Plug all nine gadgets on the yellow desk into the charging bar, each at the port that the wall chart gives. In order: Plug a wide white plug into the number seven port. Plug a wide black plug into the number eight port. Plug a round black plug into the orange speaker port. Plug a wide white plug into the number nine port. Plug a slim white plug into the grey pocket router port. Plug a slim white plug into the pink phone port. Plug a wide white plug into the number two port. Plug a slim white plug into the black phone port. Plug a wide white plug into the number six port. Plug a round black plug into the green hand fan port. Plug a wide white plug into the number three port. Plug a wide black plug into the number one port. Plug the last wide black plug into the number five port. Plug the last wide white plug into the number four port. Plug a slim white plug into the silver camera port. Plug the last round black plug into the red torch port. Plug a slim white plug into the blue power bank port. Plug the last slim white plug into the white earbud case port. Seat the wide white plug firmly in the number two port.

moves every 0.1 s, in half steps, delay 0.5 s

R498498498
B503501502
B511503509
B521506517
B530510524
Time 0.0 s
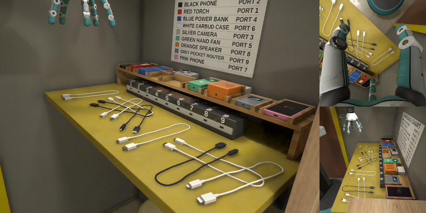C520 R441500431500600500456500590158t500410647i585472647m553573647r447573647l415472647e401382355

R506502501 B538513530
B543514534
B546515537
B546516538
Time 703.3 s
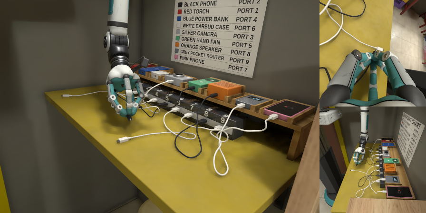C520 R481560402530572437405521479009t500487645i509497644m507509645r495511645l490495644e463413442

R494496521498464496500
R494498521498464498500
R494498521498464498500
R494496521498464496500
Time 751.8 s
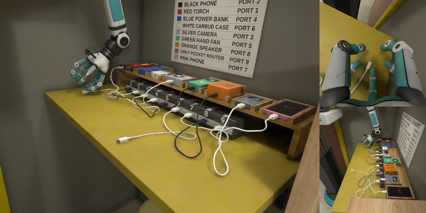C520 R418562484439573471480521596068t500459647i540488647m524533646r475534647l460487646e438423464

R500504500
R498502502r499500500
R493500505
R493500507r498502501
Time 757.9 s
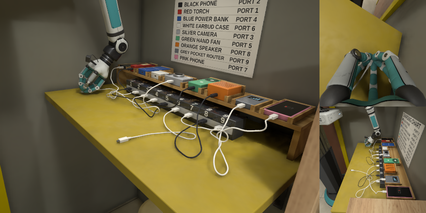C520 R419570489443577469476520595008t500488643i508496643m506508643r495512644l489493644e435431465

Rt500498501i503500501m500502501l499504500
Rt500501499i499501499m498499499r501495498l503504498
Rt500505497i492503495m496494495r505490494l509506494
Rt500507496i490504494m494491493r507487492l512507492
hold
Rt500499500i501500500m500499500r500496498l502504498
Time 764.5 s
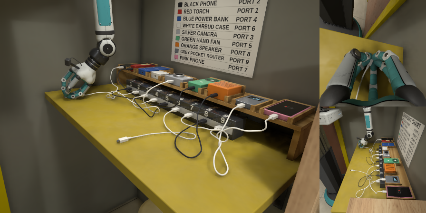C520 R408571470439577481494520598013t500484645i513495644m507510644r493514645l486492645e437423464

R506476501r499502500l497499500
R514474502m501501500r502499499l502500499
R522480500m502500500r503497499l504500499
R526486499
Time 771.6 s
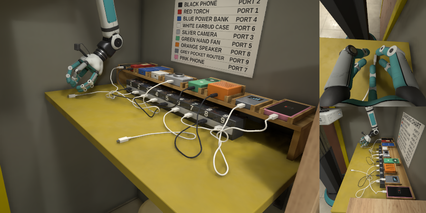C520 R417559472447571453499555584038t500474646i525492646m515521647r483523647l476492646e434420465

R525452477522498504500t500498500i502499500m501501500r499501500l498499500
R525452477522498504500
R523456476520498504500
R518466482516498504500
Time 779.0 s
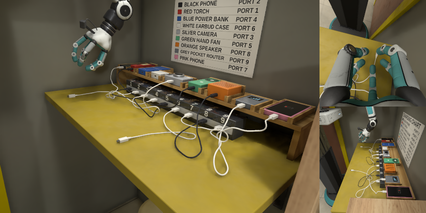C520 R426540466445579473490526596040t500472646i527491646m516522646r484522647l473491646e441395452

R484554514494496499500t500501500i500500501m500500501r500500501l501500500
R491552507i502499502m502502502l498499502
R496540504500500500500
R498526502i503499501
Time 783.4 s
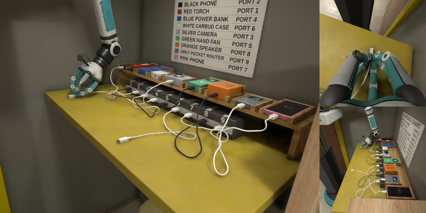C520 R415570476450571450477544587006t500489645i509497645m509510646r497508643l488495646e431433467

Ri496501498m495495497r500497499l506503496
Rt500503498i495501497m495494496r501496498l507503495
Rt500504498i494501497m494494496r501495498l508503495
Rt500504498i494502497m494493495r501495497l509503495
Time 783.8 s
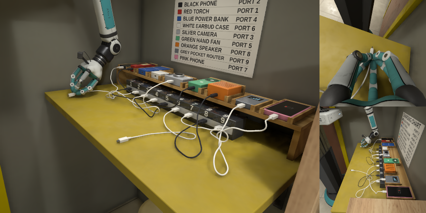C520 R415568475450571450477544587008t500489645i510497645m509511646r496509644l488496647e431431467

Rt500504498
hold
R500498498500502500500t500502499i497501498m496496497r500498499l506503497
R500498496500510500500t500501500i499500499m497497498r498499500l504502498
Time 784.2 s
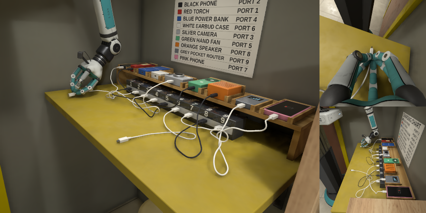C520 R415568476450571450477544587006t500489645i510497645m508510646r496508644l488495646e431431467

R503500494500518500500
R505500494500526500500m497497498r499499500
R505500493500532500500t500502499i497501499m496496498r500498500l505502498
R505502493500532500500t500503498i496501498m496495497r500497499l507503497
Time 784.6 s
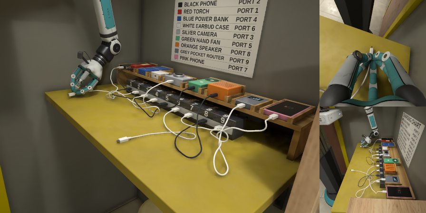C520 R415568476450571450477545587006t500489645i509497645m508510646r496508644l488495646e431431467

R505504493500528500500i495501498m495494496r501496498l508503496
R503504494500518500500t500504498i494501497m494493495r502495497l509503495
R500506496t500504498i493502497r502494497
R498506498m494493495
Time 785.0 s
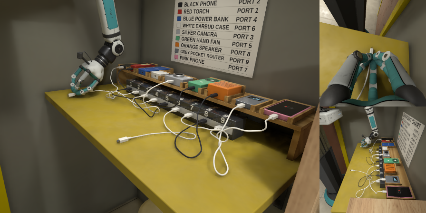C520 R415569475441571461494545589007t500489646i510497645m508511646r496509645l488496646e436430465

R500504498i494501497
Rt500502499i497500498m496496497r500498499l505503497
Rt500498500i502499500m499499499r497502501l500501499
R498496498t500492501i508497501m502505500r493507502l494499500
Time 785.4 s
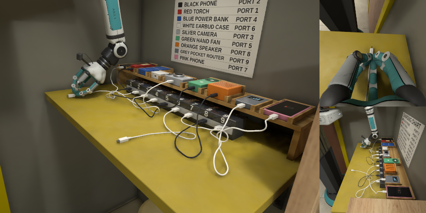C520 R416570475436571469507545589006t500489645i509497645m508510646r496508644l489496646e440430463

R498494498t500496501i504498501m500502500r494504502l497500500
R500492498t500495501i506498501m502504500r492508503l495499500
R500490498m501502500r493507503
R500486498t500495500i506498500m503504500r491510502l495498500
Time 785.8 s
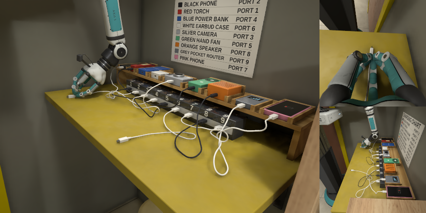C520 R416571475436571469506545589007t500489646i510497645m509510646r496508644l488495646e440431463

R500484498t500498500i502499500m501501500r494507502l498500500
R500480496t500496500i504499500m503504500r496505500l496499500
R498480496t500494500i506498500m504505500r498503499l494498500
R498486498504500498500t500493500i507498500m504506500r499502499l494498500
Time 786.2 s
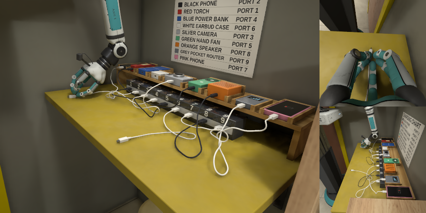C520 R416569475436571469506545589018t500482647i516495646m510514646r490513646l483494646e439429463

R500494498510498499500
R500496496516494502500t500498500r500501500
R500496496518494502500
R500496496518494500500
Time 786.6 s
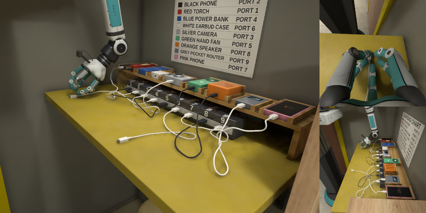C520 R416566475436571469506545589031t500478647i520493646m513518646r484520647l479493646e439425463

R500496496520494502500
R500496498520494504500
R500494498520494504500
R500494496520494504500
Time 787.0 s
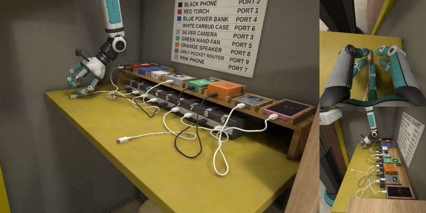C520 R416565475437573474503535593038t500473647i525492646m515522646r484522646l475492646e440422462

R500496496518494504500
R500496496517494506500
R500496496517494508500
R500496496517494508500
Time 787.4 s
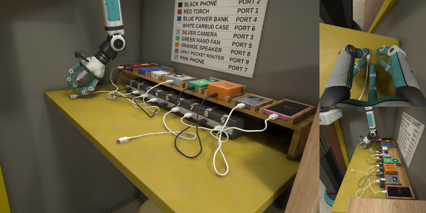C520 R416564475436575482498521598038t500473647i526492646m516522646r484522646l475492646e442419461

R500498498517494508500t500501500i499500500m500499500r501499500
R500498498513496508500t500503499i496501499m498496499r503496499l504501499
R500498498509498507500t500501500i499500500m500499500r501499500l501500500
R500498496506498503500
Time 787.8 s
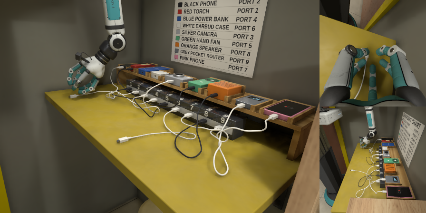C520 R416564475434574490493508599038t500473647i526492646m516522646r484522646l475492646e444419459

Ri501500501l499500501
hold
hold
R498500496500492502500t500501500i499500500m499500500l501500500
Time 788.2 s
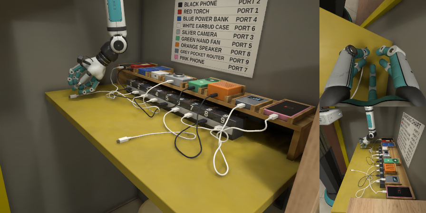C520 R416564475430571495490497599033t500475646i524492646m515520646r486520646l477492646e447420458

R500504496500482502500t500503499i495501498m497497499r502497499l505502498
R501510494500478500500t500501500i499500500m500500501r500499500l502501500
R499512492502480500500t500501499i498501499m500499499r501499499l502501499
R497514492500488500500t500504499i495502498m497496498r503496498l505502498
R497516494500496500500t500500501i500501500m500499500r500501500l501500500
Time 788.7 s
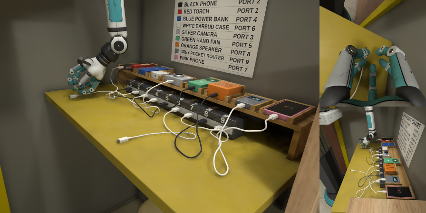C520 R416564475430571494488496599035t500474646i525492647m515520646r485520646l476492647e447420458

R496516496t500502500i496501499m497496499r502497499l504501499
R498512498t500499501i502499502m501502502r499502502l498499502
R500508498t500503500i498500501m499499501r501499501l501500501
R500508496t500506500i496501501m498497501r503496501l501501502
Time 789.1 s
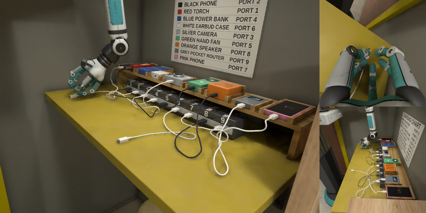C520 R416566474431570484474496596032t500476646i522493646m514519646r486519646l478493646e445424460

R498508496t500510500i496501500m495493500r505493500l500501502
R496506496t500505500i496502500m497496500r503496500l500501502
R496506496t500504500i496502500m497496500r503496500l500502502
Rt500502500i496502500m498497500r502497500
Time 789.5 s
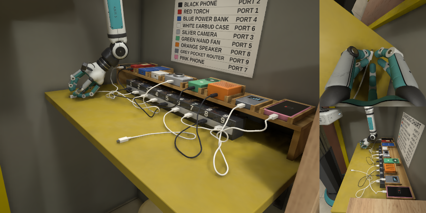C520 R416569474431570484473496596028t500478646i520493646m513517646r487518646l484494645e445427460

R496504498t500502499i498500499m498498499r501498499l498501501
Rt500504498i496501497m497496497r503495497l501502499
Rt500508496i492502495m495493495r505492494l505503496
Rm495493496r505492495
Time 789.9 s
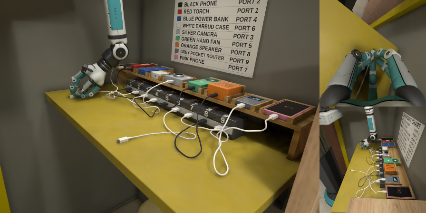C520 R416570474431571484473496596015t500485647i516495646m509513647r491513647l489495645e445428460

hold
hold
hold
hold
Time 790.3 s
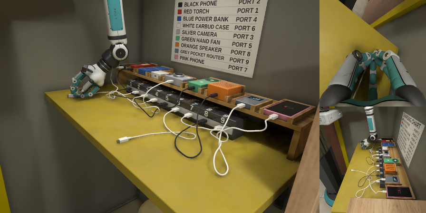C520 R416571474431571484473496596010t500487646i512496645m507510645r493512646l491496645e445428460

hold
hold
hold
hold
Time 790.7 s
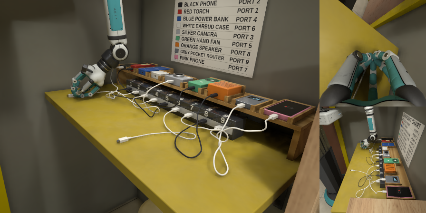C520 R416571474431571484473496596007t500488646i510496644m506508645r494511645l492496644e445428460

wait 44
R498500496
R498498496
R498494496
R498490496
R498488498
R498486498
Rr504493496
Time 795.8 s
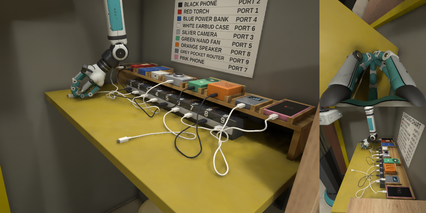C520 R416571474431571484473496596007t500488646i510496644m506508645r493511645l491496644e445428460

hold
hold
hold
hold
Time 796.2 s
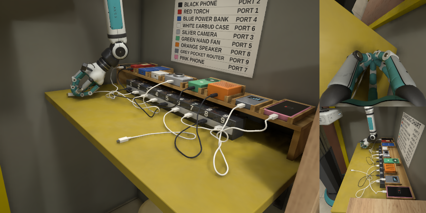C520 R416568473431570484473496596007t500488646i510496644m506508645r493511645l491496644e445426460

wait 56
R500498498500504500500
R500498498498510500500
R500496498496516498500
R500496500494522495500
R500496500494526497500
R500498500494528497500
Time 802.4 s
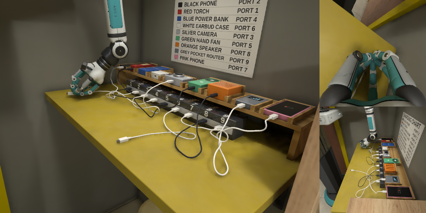C520 R416568473431570484474496597007t500488646i510496644m506508645r493511645l491496645e445426460

R500498500492528497500
R500496500492528499500
R500496500494528499500
R500496500494528499500
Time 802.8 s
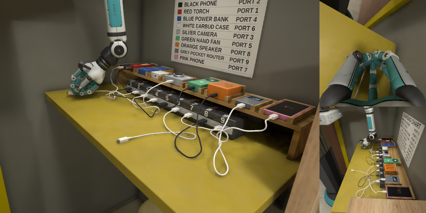C520 R416568474430571493490500599007t500488646i510496644m506508645r493511645l491496645e446424459

R498496500494526499500
R498498500494526499500
R500498500494526501500
R500496500494524501500
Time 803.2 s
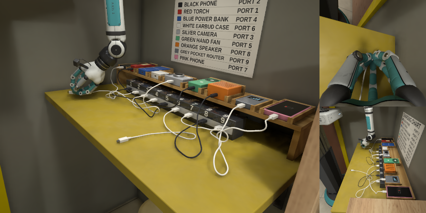C520 R416568475431572504511506599007t500488646i510496644m506508645r493511645l491496645e448422457

R500496500494520501500
R500498500496514502500
R500498498500506500500
hold
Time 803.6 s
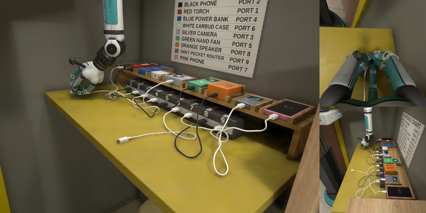C520 R416567476433573514531511594007t500488646i510496644m506508645r493511645l491496645e450421456

hold
hold
hold
hold
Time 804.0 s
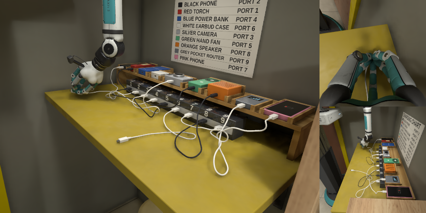C520 R416567477434573518541514590007t500488646i510496644m506508645r493511645l491496645e450420455

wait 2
R500498500
R500498502 B498499500
R502498504 B497498500
R502498504 B496497500
R503498506 B495497500
R505498511 B494497500
R505498513 B493496500
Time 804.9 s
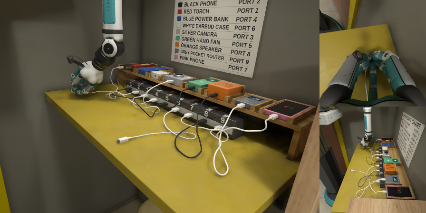C520 R416567477434573519541514590007t500488646i510496644m506508645r493511645l491496645e450420455

R504498515 B492495500
R506498517 B492495500
R508498519 B491494500
R508498521 B490494500
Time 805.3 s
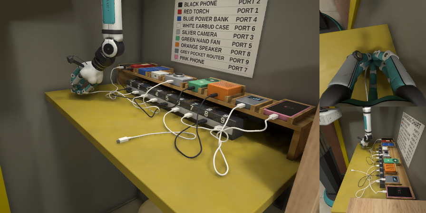C520 R416567477434573519541514590007t500488646i510496644m506508645r493511645l491496645e449421453

R506498519 B489494500
R507498523 B488493500
R509500525 B488492500
R509498525 B487492500
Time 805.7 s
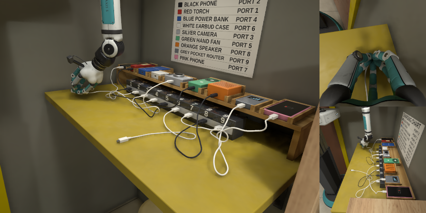C520 R416567477434573519541514590007t500488646i510496644m506508645r493511645l491496645e447421450

R509498525 B487492500
R509498527 B486492500
R511498529 B486492500
R511498527 B486492500
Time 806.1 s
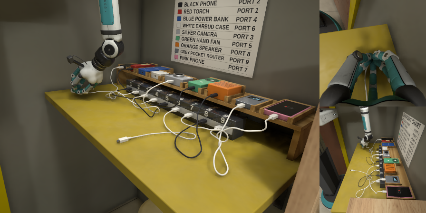C520 R416567477434573519541514590007t500488646i510496644m506508645r493511645l491496645e444423445

R509498527 B486491500
R509498529 B486491500
R511496529 B486491500
R511498529 B486492500
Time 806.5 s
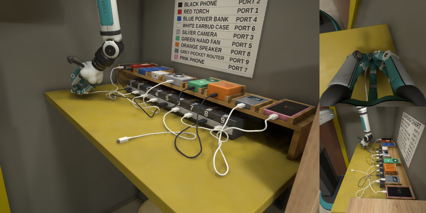C520 R416567477434573519541514590007t500488646i510496644m506508645r493511645l491496645e440424439

R511498527 B486492500
R509498527 B486492500
R509498527 B486491500
R509498525 B487492500
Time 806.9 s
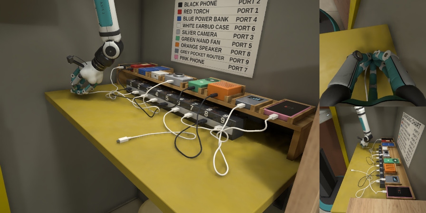C520 R416567477434573518541514590007t500488646i510496644m506508645r493511645l491496645e437427433

R509496523 B488492500
R509498525 B488493500
R509498523 B488493500
R506498521 B489494500
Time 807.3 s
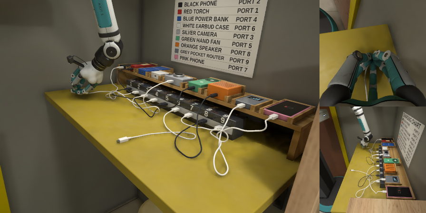C520 R416567477434573518541514590007t500488646i510496644m506508645r493511645l491496645e434430427

R506498519 B490494501
R508498517 B491494500
R506496515 B492495500
R505498513 B493496500
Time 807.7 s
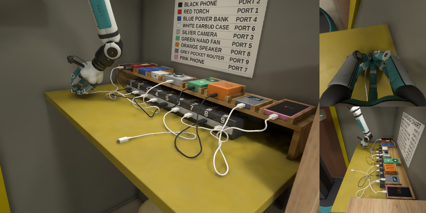C520 R416567477434573518541514590007t500488646i510496644m506508645r493511645l491496645e431433422

R505498513 B493496500
R503498510 B494496500
R503496506 B495497500
R504498504 B497498500
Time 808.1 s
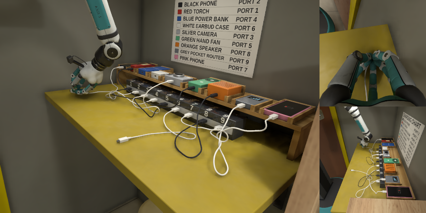C520 R416567476434573518541514590007t500488646i510496644m506508645r493511645l491496645e429435417

R502498504 B498499500
R500498502
R500498498
hold
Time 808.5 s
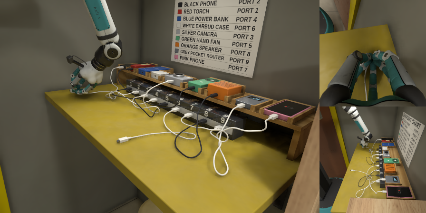C520 R415567476434573518541514590007t500488646i510496644m506508645r493511645l491496645e427437415

hold
hold
hold
hold
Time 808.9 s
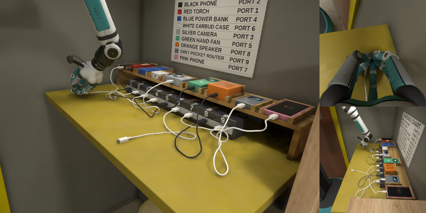C520 R416567477434573519541514590007t500488646i510496644m506508645r493511645l491496645e427438414

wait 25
R500496498500506500500
R502496498500514500500
R504494498498522502500
R504490500498528502500
R504490500498532502500
R504492500500534504500
